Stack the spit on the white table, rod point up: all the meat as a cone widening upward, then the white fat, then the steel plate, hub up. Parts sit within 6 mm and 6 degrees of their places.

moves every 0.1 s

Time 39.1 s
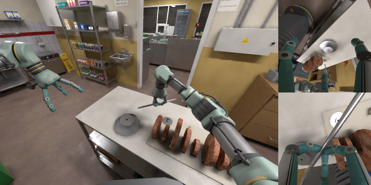C535 R530617379502600501533500406006t500482633i506504632m494504632e568574321 L406580353537593500437525574142t500582647i571459647m429459647e374538283

R474488495508480485500
R476488495510482483500
R478489495511483482500
R479491495512484482500e478493503
R480491495513484482500e479493503
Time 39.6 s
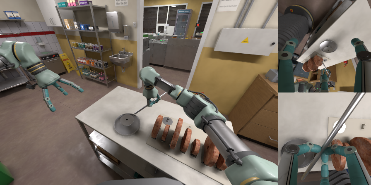C535 R521613378522596516556501417006t500482633i506504632m494504632e560572323 L406580353537593500437525574142t500582647i571459647m429459647e374538283

R481492495514485483500e484492502
R481492495514486483500e484492501
R482493495515486484500e486493501
R483493495516486484500
R483494494517486484500
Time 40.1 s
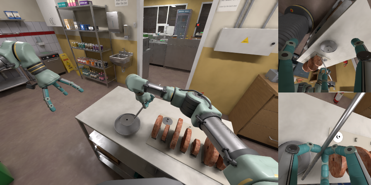C535 R514611378538584539571501429006t500482633i506504632m494504632e555568324 L406579353537593500437525574142t500582647i571459647m429459647e374538283

R484494495518487485500e486500500
R484494495518487486500e488498500
R484494495519487486500e487498500
R484495495519487487500
R485496495520487487500
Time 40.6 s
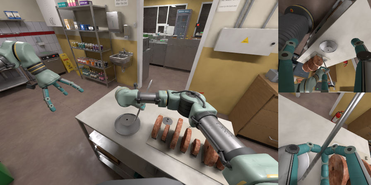C535 R508609377544563564582501443006t500482633i506504632m494504632e551567324 L406580353537593500437525574142t500582647i571459647m429459647e374538283

R485495495520487488500
R485496494520486489500
R485496494520486490500
R485496495521486491500
R485496495521486492500
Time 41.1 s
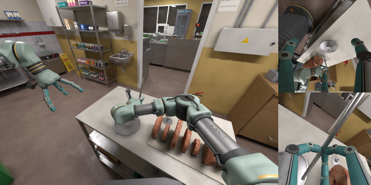C535 R502607377538537585591500459006t500482633i506504632m494504632e548571323 L406579353537593500437525574142t500582647i571459647m429459647e374538284

R484497495522485492500
R484497495521485493500e496508498
R483497496521484494500e496504499
R482496496518482496500
R480496496515479498500
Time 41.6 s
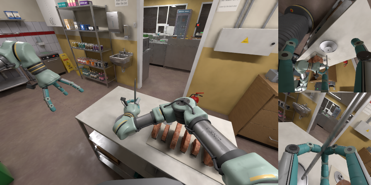C535 R494606377521508597598500479006t500482633i506504632m494504632e547574323 L406580353537593500437525574142t500582647i571459647m429459647e374538284

R478495496509477499500
R477496496505475500500
R477496497502474500500
R479499497500473500500e504466503
R481503498500474500500e508477502
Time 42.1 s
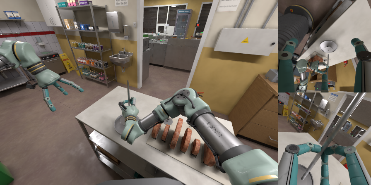C535 R484604376489500599599500511006t500482633i506504632m494504632e547563324 L406579353537593500437525574142t500582647i571459647m429459647e374538284

R485508498500477500500e511491501
R489513498500483500500e511507500
R494515498e511519499
R498512498
R501507498
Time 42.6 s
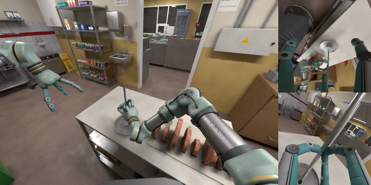C535 R479610376468500595595500532006t500482633i506504632m494504632e552565324 L406580353537593500437525574142t500582647i571459647m429459647e374538284

hold
hold
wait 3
R502498499
R503498499
hold
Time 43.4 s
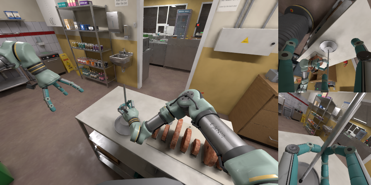C535 R479611376468500595595500532006t500482633i506504632m494504632e553566324 L406580353537593500437525574142t500582647i571459647m429459647e374538284

hold
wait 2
R500499498499500500500
R499501496e500507499
R498502496499500499500e502510499
R499503496e503514498
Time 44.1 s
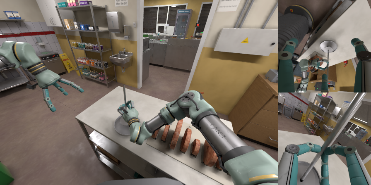C535 R479612375468501595595500532006t500482633i506504632m494504632e553568324 L406580353537593500437525574142t500582647i571459647m429459647e374538284

Re502509499
R501500498
hold
hold
hold
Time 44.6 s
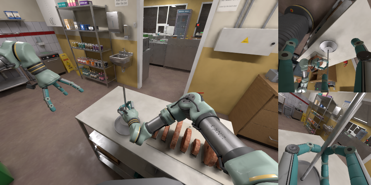C535 R479612375468501595595500532006t500482633i506504632m494504632e554570324 L406580353537593500437525574142t500582647i571459647m429459647e374538284

R501500499
R501503499499500501500
R501507499
R501510498
R501515498
R501519498
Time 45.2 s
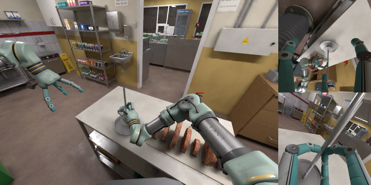C535 R479615375468502595595501532006t500482633i506504632m494504632e554572323 L406579353537593500437525574142t500582647i571459647m429459647e374538284

R501522498
R501522499
R501519499e498521495
R501515499e501520495
R502509498
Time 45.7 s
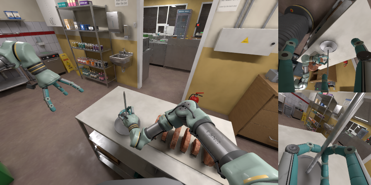C535 R479624375468502595595500532006t500482633i506504632m494504632e553580322 L406580353537593500437525574142t500582647i571459647m429459647e374538284

R502504498
hold
hold
hold
Rt500505498i493495496m507495495
Rt500492508i508504509m494502507
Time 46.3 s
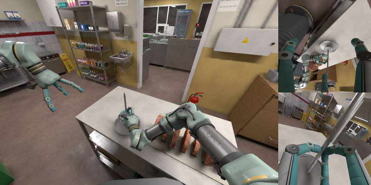C535 R479625375468502595595501532006t500482633i506504632m495504632e554582321 L406580353537593500437525574142t500582647i571459647m429459647e374538284

Rt500466517i535519519m469517519
Rt500448515i552529517m445531516
Rt500447506i553530508m443533508
Rt500469498i539522497m463522498
Rt500484496i521512495m479512495
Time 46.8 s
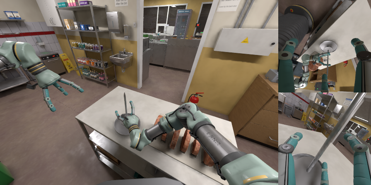C535 R479626375468502595595501532129t500424648i561535650m438536650e554582321 L406580353537593500437525574142t500582647i571459647m429459647e374538284

Rt500494498
hold
hold
Rt500498500i501501500
Rt500500501
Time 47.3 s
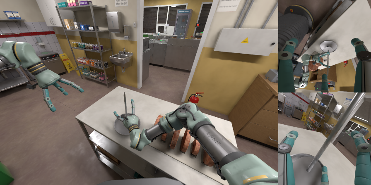C535 R479625375468502595595501532142t500418646i571541647m429541647e554582321 L406580353537593500437525574142t500582647i571459647m429459647e374538284

R502499495t500511500i493496500m506496500
R505499487t500513500i489494500m510494500
R509498477500500501500
R512497468499501503500t500508499i491495499m509495499
R512493467496502509500t500506500i491495500m509495500
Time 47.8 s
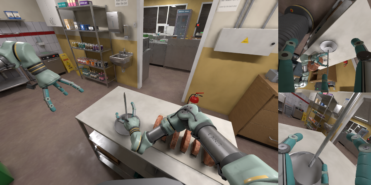C535 R480625370468502595595501532122t500431647i560535647m440535647e557583321 L406580353537593500437525574142t500582647i571459647m429459647e374538284

R510489474491504517500t500506500i490494500m509495500
R506484483487505524500t500506500i490494500m510495500
R504482489485506529500t500506500i490494500m509495500
R503481492484506531500t500507500i490494500m509495500
R503481493483506531500t500508500i490494500m510494500e511510495
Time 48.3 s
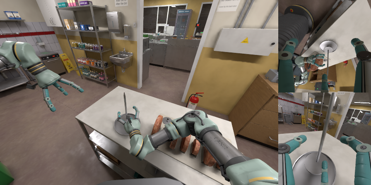C535 R483621363473508596591533523094t500441647i545526647m453527647e563590318 L406580353537593500437525574142t500582647i571459647m429459647e374538284

R503481494483506531500t500508500i490494500m510494500e510509495
R503481494483506531500t500508500i490494500m510494500e509509495
R503480493483507531500t500508500i489494500m510494500e508511494
R503481493483507532500t500510500i490494500m511494500
R503480493483507532500t500512500i495497500m505497500
